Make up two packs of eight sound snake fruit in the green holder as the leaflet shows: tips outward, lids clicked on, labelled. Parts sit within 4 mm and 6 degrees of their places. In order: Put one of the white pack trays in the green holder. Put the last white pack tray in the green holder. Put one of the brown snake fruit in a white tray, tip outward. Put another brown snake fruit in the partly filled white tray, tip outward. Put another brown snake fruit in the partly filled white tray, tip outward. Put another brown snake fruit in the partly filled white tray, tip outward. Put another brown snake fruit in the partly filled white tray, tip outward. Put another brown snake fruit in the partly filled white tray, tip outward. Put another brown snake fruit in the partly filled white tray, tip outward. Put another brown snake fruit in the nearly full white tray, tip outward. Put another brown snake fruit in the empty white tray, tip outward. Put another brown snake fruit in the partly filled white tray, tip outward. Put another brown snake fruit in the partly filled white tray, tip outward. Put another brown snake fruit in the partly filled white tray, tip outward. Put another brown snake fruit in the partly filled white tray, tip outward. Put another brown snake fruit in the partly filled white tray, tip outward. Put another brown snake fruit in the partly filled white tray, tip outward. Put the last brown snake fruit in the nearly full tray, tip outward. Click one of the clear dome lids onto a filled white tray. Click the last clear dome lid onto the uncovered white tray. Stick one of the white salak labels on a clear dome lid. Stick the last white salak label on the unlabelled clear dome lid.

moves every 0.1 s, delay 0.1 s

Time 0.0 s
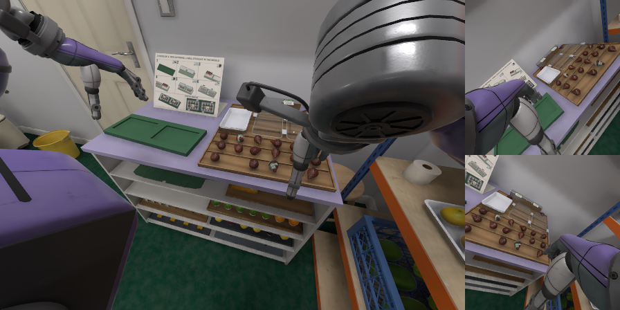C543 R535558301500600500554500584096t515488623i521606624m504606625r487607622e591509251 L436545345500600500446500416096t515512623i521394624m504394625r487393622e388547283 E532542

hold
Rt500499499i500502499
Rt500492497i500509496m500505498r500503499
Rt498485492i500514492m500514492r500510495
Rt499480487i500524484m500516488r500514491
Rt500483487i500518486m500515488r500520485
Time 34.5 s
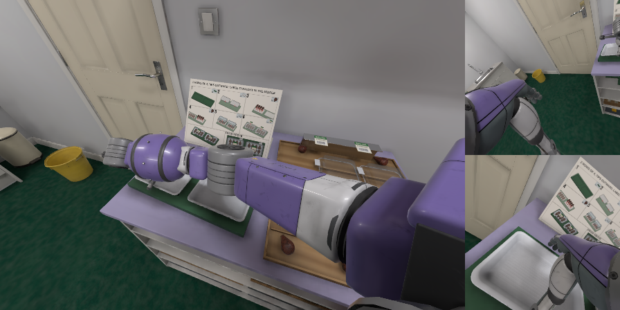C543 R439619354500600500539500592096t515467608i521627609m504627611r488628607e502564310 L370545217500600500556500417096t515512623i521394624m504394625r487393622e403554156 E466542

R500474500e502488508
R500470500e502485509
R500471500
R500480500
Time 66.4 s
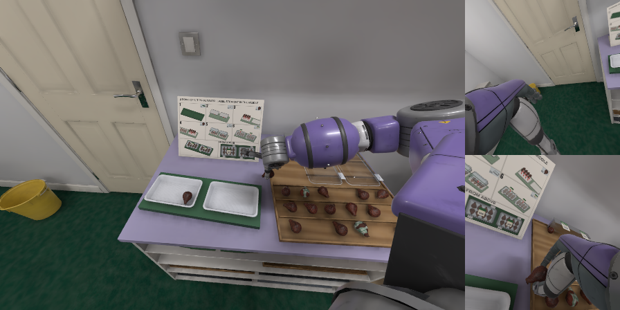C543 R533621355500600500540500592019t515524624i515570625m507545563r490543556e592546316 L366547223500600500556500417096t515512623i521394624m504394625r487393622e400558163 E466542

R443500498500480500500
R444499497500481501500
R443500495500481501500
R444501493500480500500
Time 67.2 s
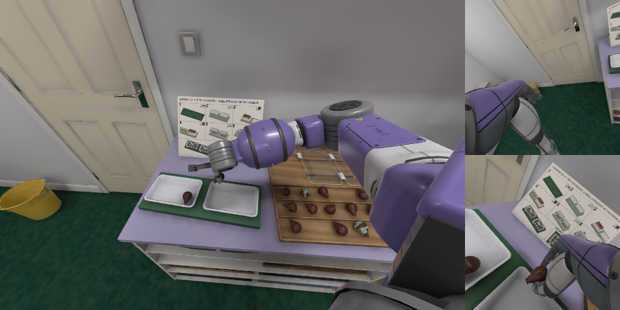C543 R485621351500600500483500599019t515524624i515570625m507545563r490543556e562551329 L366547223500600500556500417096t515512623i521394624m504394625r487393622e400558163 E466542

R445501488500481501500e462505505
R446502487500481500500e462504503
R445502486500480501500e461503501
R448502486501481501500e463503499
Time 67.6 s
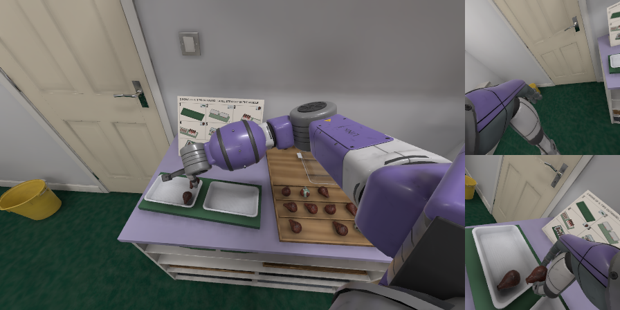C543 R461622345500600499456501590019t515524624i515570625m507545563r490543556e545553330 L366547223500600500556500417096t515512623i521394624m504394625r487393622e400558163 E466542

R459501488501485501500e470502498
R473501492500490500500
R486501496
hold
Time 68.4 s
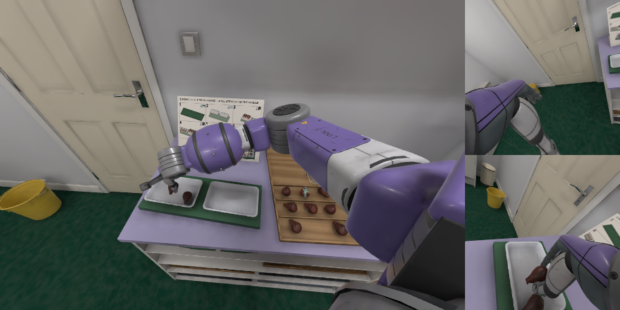C543 R448623341500600500442500581019t515524624i515570625m507545563r490543556e535554329 L366547223500600501556500417096t515512623i521394624m504394625r487393622e400558163 E466542

R500510501
R501519502499501500500
R501523502499502500500
R501522501
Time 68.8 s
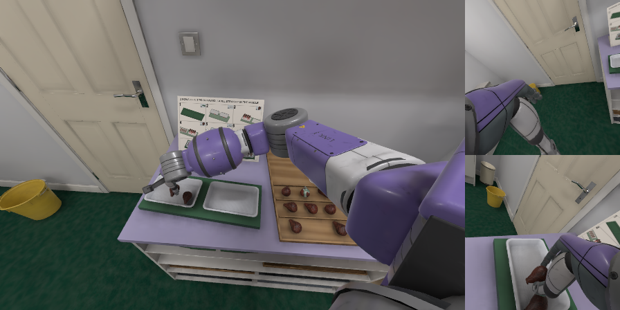C543 R448629342500600499443501582019t515524624i515570625m507545563r490543556e535557328 L366547223500600501556500417096t515512623i521394624m504394625r487393622e400558163 E466542

R500517500
R501513500t499511498i502489498
R501511500
R500510500e497502499
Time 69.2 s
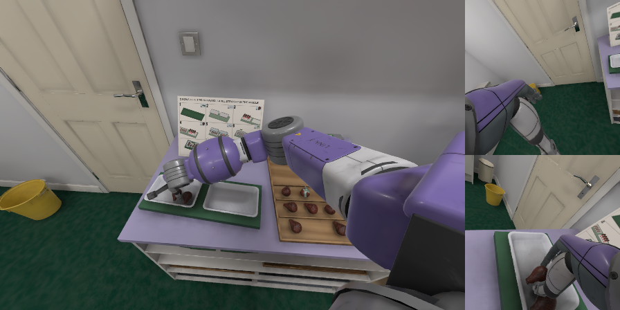C543 R448636342500600499443501582019t514524624i515570625m507545563r490543556e534561327 L366547223500600501556500417096t515512623i521394624m504394625r487393622e400558163 E466542

hold
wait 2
R500502500t501509498i501492498
Rt500503500i500497500
Rt500499500i500501500
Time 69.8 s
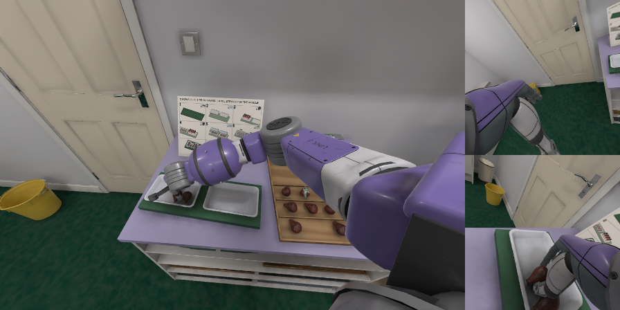C543 R448637342500600499443500582019t513523624i515570625m507545563r490543556e533561327 L366547223500600501556500417096t515512623i521394624m504394625r487393622e400558163 E466542

Rt500499500i500501500
Rt500498500i500502500
Rt500498500i500502500
Rt500497500i500503500
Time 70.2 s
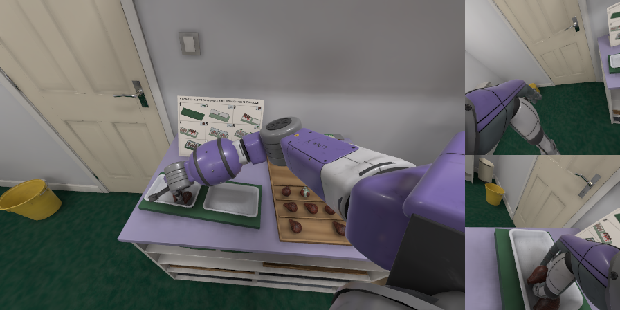C543 R448637342500600499443501582023t513521624i515573626m507545563r490543556e533561327 L366547223500600501556500417096t515512623i521394624m504394625r487393622e400558163 E466542

hold
Rt501499500i500501500m500499503r500499503
Rt502500500m500499506r500499505
R500499500r500499505
R500494500m500500506r500499506
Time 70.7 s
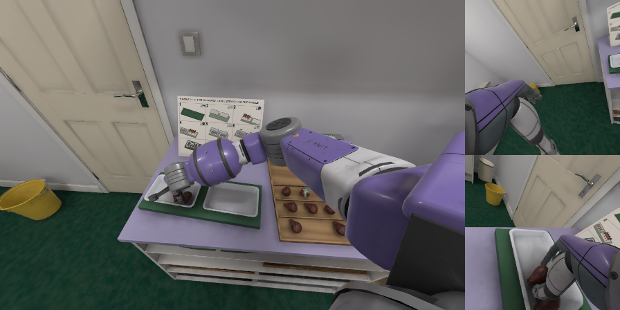C543 R448637342500600499443501582025t514519624i515575626m507544567r490542559e533561327 L366547223500600501556500417096t515512623i521394624m504394625r487393622e400558163 E466542

R500487500m500500506r500499505
R501479501r500499504
R502472502500501500500
R508469508500505500500
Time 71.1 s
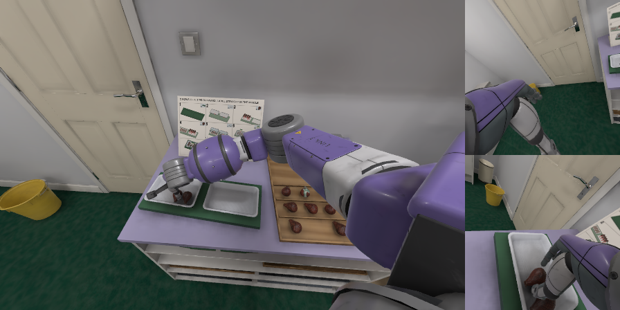C543 R449630342500600499443500582025t514519624i515575626m507544574r490541565e535557328 L366547223500600501556500417096t515512623i521394624m504394625r487393622e400558163 E466542

R516473513500509500500r500500501e513484506
R526479522500514500500e518486505
R533486527500518500500e521490503
R536490529499520500500e521493502
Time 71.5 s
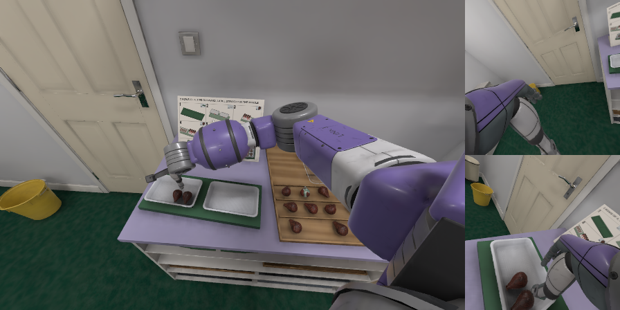C543 R457620349499600500458500591025t514519624i515575626m507544574r490541566e543552330 L366547223500600501556501417096t515512623i521394624m504394625r487393622e400558163 E466542

R536492528499519499500
R538491528500520499500
R538490527500520500500
R538492525500519500500e519493500
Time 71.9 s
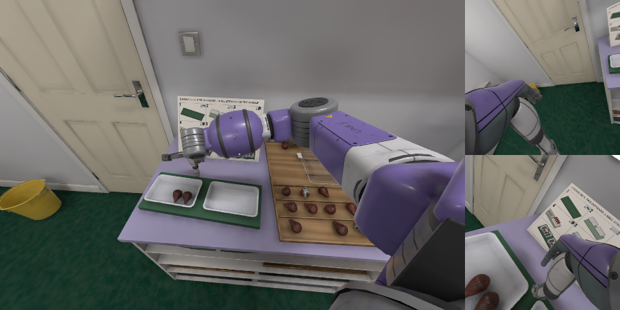C543 R473616361499600499485501599025t514519624i515575626m507544574r490541566e552550331 L366547223500600501556500417096t515512623i521394624m504394625r487393622e400558163 E466542

R540492525500520499500
R540493523500520499500
R541493522500520500500
R541494519500519499500
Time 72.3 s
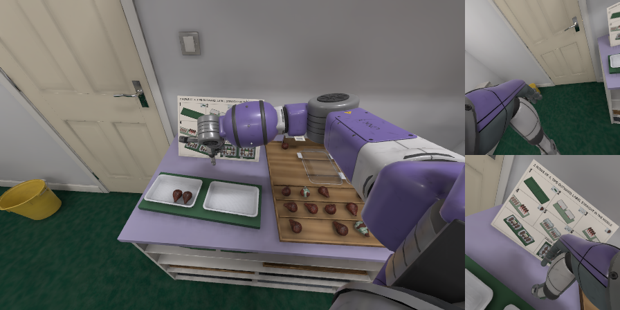C543 R490612371499600499515501599025t514519624i515575626m507544574r490541566e560547330 L366547223500600501556501417096t515512623i521394624m504394625r487393622e400557163 E466542

R543494519500519499500e518493497
R544495517500519499500e518493496
R544495516500520500500e518495495
R545496514500520500500e518496495
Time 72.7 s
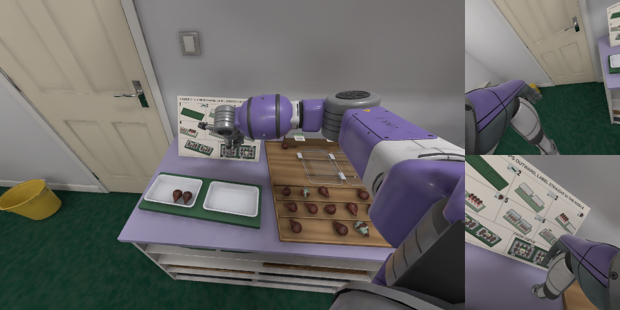C543 R508610379499600499542501591025t514519624i515575626m507544574r490541566e568545328 L366547223500600501556501417096t515512623i521394624m504394625r487393622e400558163 E466542

R546497512500520499500
R547497509500520499500
R546497507500519500500
R547499505500519500500
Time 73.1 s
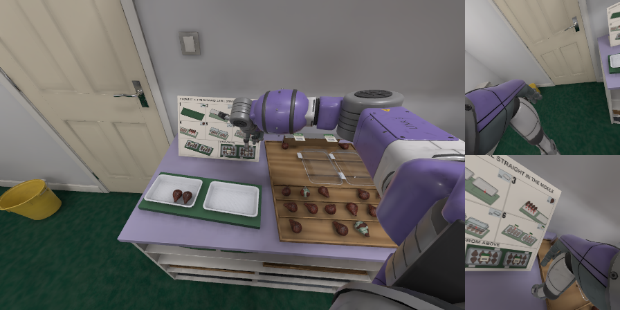C543 R528608383499600500566501575025t514519624i515575626m507544574r490541566e576544325 L366547223500600501556501417096t515512623i521394624m504394625r487393622e400557163 E466542

R547500503500520499500
R546500501500520499500
R546501498500519500500
R548503496500519500500e517496491
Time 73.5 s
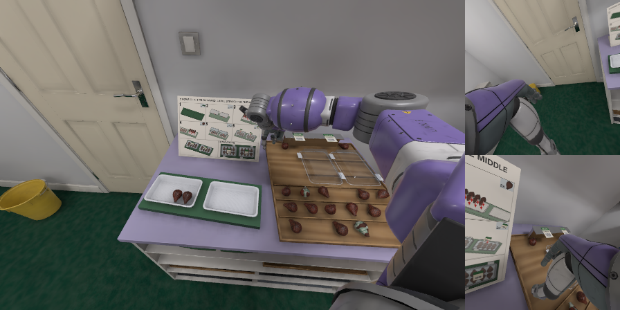C543 R548608384499600500585501552025t514519624i515575626m507544574r490541566e584543321 L366547223500600501556500417096t515512623i521394624m504394625r487393622e400557163 E466542

R547503494500520499500e516494491
R547503491500520499500
R545504489500519500500
R546505487500520500500
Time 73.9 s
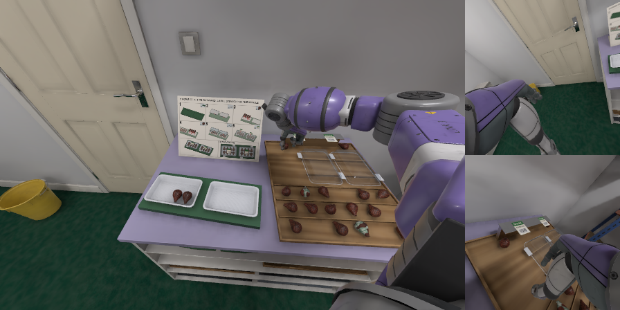C543 R568609381500600500597500526025t514519624i515575626m507544574r490541566e591541317 L366547223500600501556500417096t515512623i521394624m504394625r487393622e400557163 E466542

R544506486500519500500
R543506484499519500500
R542506483499519500500
R542507481500520499500
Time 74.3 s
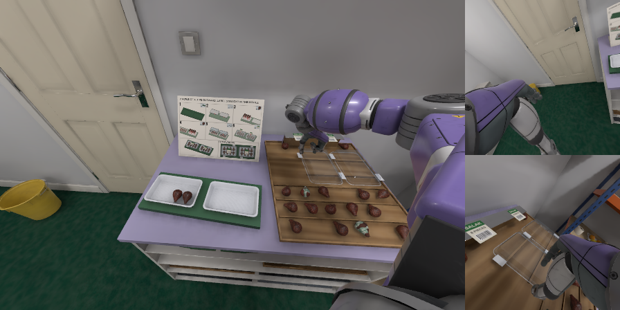C543 R587612374499600500600501498025t514519624i515575626m507544574r490541566e597541312 L366547223500600501556501417096t515512623i521394624m504394625r487393622e400557163 E466542

R542508479500520499500
R540509478500519500500
R540509476500520500500
R539509475499520500500
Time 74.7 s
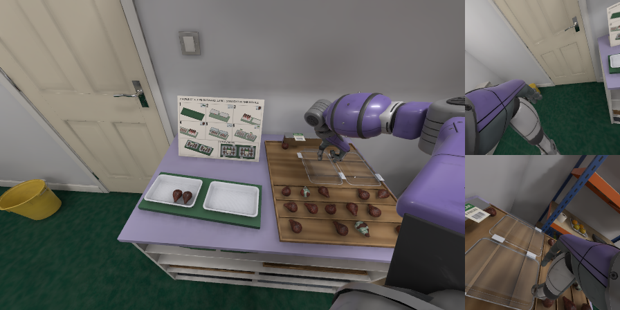C543 R604616365499600501595501469025t514519624i515575626m507544574r490541566e603539306 L366547223500600501556501417096t515512623i521394624m504394625r487393622e400557163 E466542

R538509474499519500500
R538509474500519500500
R538510472500520500500
R535510472500519500500
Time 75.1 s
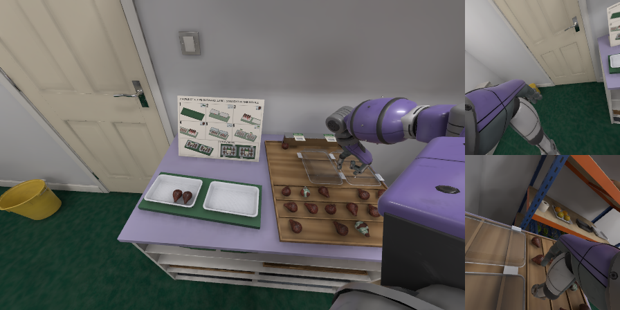C543 R621620354499600500582501443025t514519624i515575626m507544574r490541566e607537301 L366547223500600501556501417096t515512623i521394624m504394625r487393622e400557163 E466542

R534510472500519500500
R526508478499515500500
R519505485499510500500
R510502493500505500500
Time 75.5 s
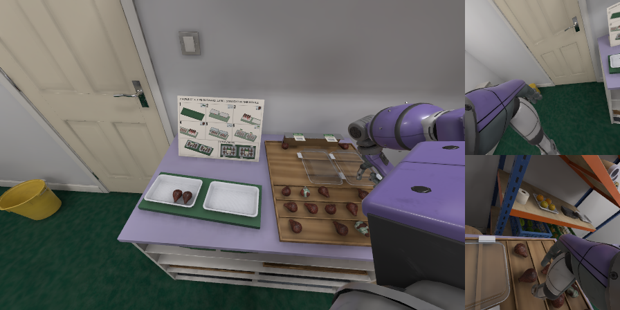C543 R633624343499600500565500424025t514519624i515575626m507544574r490541566e608536299 L366547223500600501556501417096t515512623i521394624m504394625r487393622e400557163 E466542

hold
R500500499
hold
R500502500t501498500i500502500
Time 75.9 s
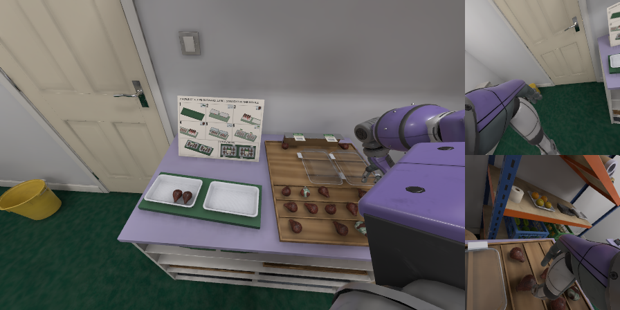C543 R635624342500600500563500423025t514519624i515575626m507544574r490541566e609536299 L366547223500600501556500417096t515512623i521394624m504394625r487393622e400557163 E466542

R500510500500499500500t501497500i500503500
R500518500500498500500
R500522500t500498500
R500523500500498500500
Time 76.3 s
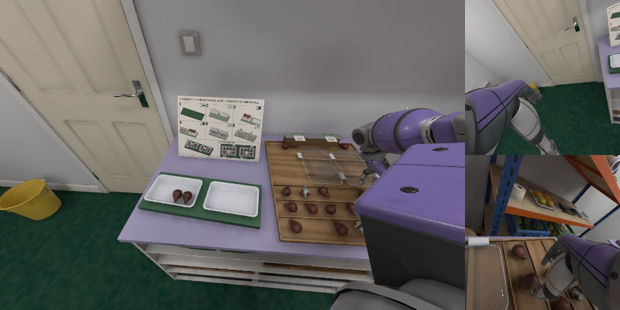C543 R635630342500600500565500424029t515516624i515577626m507544574r490541566e607539301 L366547223500600501556500417096t515512623i521394624m504394625r487393622e400557163 E466542

R500519500
R500515500
R500512500
R500510500
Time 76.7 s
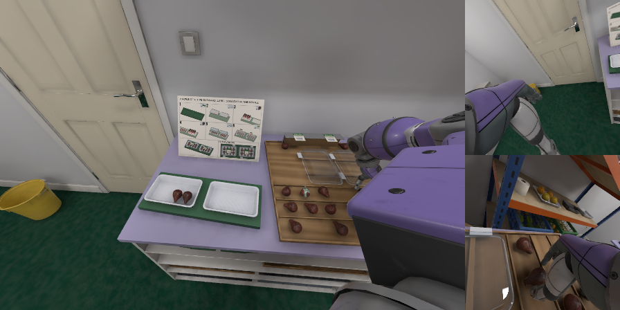C543 R635637342499600500566500424030t515516624i515577626m507544574r490541566e604543304 L366547223500600501556500417096t515512623i521394624m504394625r487393622e400557163 E466542

R500506500
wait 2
Rt500504500i500497500
Rt500506500i500495500
Ri500495500
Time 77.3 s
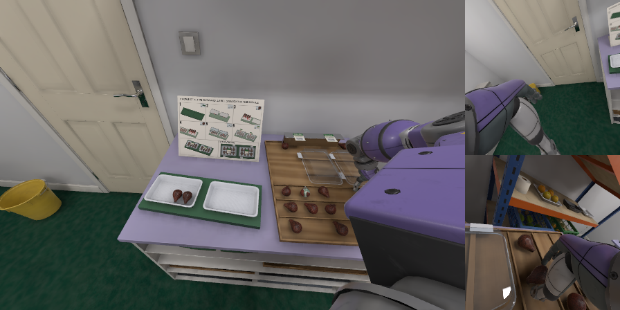C543 R635639342500600500566500424027t515517624i515576626m507544574r490541566e604544305 L366547223500600501556500417096t515512623i521394624m504394625r487393622e400557163 E466542

Rt500505500i500494500
Rt500504500i500494500
Rt500501500i500498500
Rt500505499i501494499m500500499r500500499
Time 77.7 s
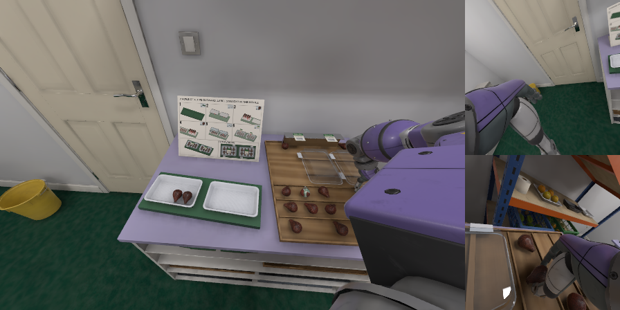C543 R635639342500600500566500424021t515521625i515572626m507544574r490541566e604544305 L366547223500600501556500417096t515512623i521394624m504394625r487393622e400557163 E466542

Rt500510498i501490498m500500497r500500497
R500499500t500512497i501489497
R500494500i501489497m500500497r500500497
R500485500t501512497i501487497m500500497r500500497
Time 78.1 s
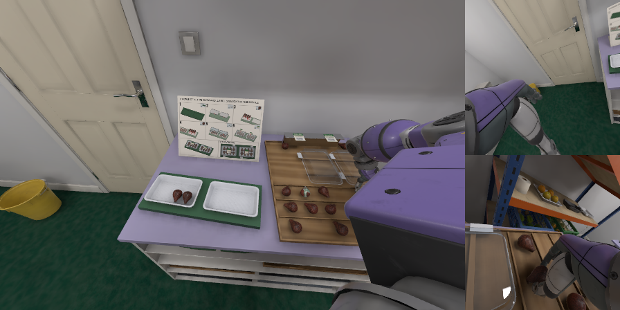C543 R635638342499600500566500425019t515523624i515570625m507544571r490541563e604543304 L366547223500600500556500417096t515512623i521394624m504394625r487393622e400557163 E466542

R500474500t501512498m500500497
R498467501500499500500m500500497r500500497
R489470505500495500500
R478476510500490500500m500500497r500501497
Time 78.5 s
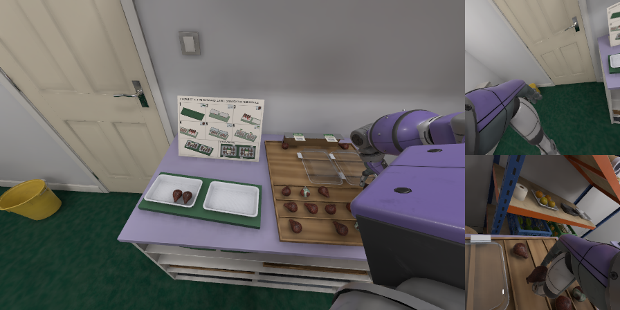C543 R633626343500600500568501426018t515523624i514570625m507544567r490541560e608536300 L366547223500600501556500417096t515512623i521394624m504394625r487393622e400557163 E466542

R468487515500485500500
R462494518499482500500m500500497r500501498
R458498519500481500500
R457499518500481500500m500501498r500501498
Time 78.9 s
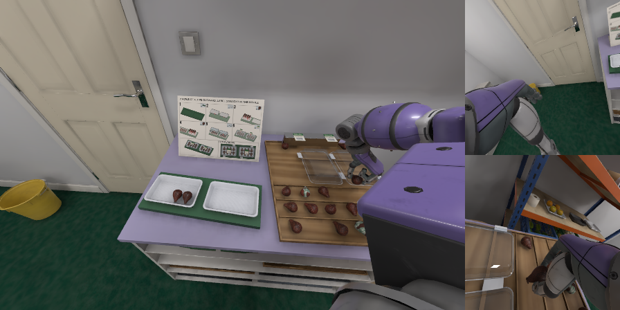C543 R618622350500600500584500445018t515523624i514570625m507544564r490542557e608536300 L366547223500600500556500417096t515512623i521394624m504394625r487393622e400557163 E466542

R457499516500481500500
R457499515500480500500
R457499515500480500500
R456499514500480500500
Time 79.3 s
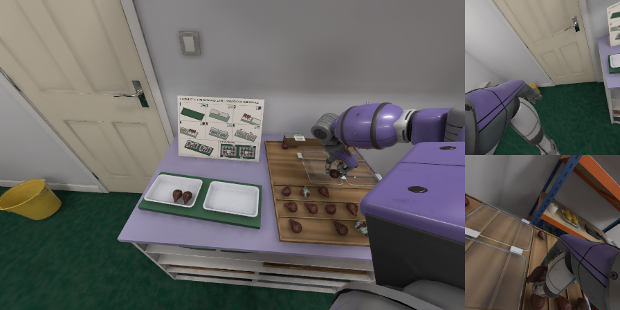C543 R600621356500600500596500472019t515523624i514570625m507545563r490543556e604539304 L366547223500600500556500417096t515512623i521394624m504394625r487393622e400557163 E466542

R455498513500480500500e488503514
R457498512500481500500e487503513
R455498512501481501500
R455501508500481500500
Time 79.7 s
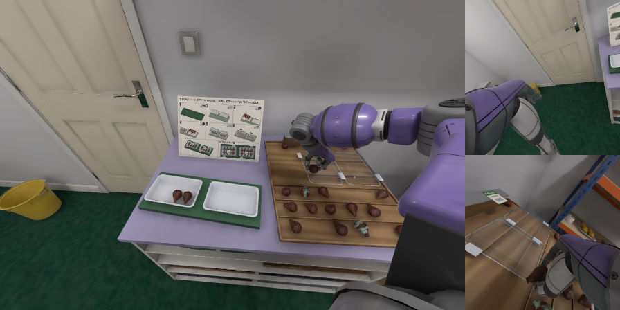C543 R581621362500600500600500500019t515523624i514570625m507545563r490543556e599541310 L366547223500600500556500417096t515512623i521394624m504394625r487393622e400558163 E466542

R454499509500480500500
R456499508500480500500
R455499507500481501500
R455499505500481501500
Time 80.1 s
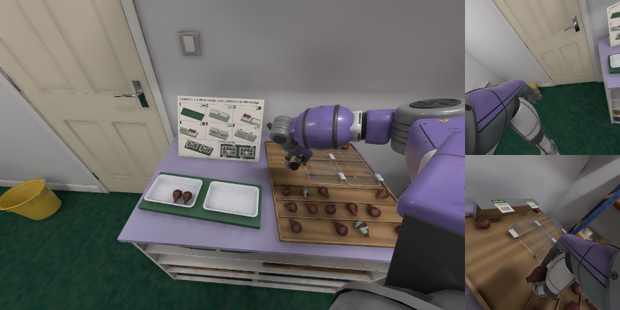C543 R562620366500600500596500529019t515523624i514570625m507545563r490543556e592544315 L366547223500600500556500417096t515512623i521394624m504394625r487393622e400557163 E466542

R454500504500480500500
R456500503500481500500e479503513
R455500502500481500500
R455499501500481501500t499512497
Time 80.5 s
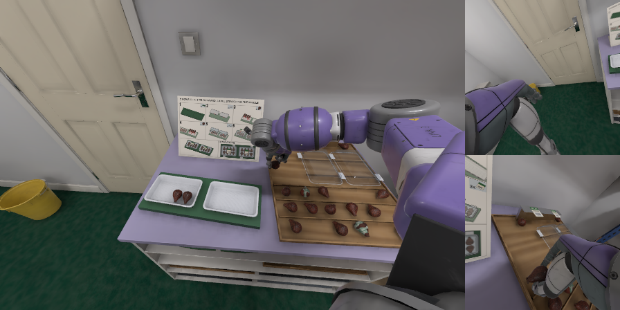C543 R542620367500600500583500555019t515523624i514570625m507545563r490543556e584546321 L366547223500600500556501417096t515512623i521394624m504394625r487393622e400558163 E466542

R455500500500481501500
R454500499500480500500
R454500498500480500500
R454500497501480500500
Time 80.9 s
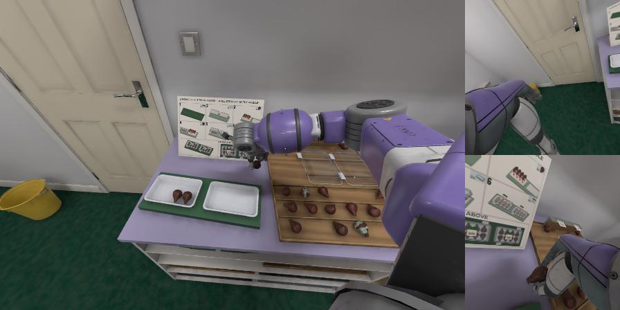C543 R523621367500600499564500577019t514523624i514570625m507545563r490543556e574549325 L366547223500600500556500417096t515512623i521394624m504394625r487393622e400558163 E466542

R455500495501481501500e478501508
R456500494500481501500
R455500493500480500500
R456501492500481500500
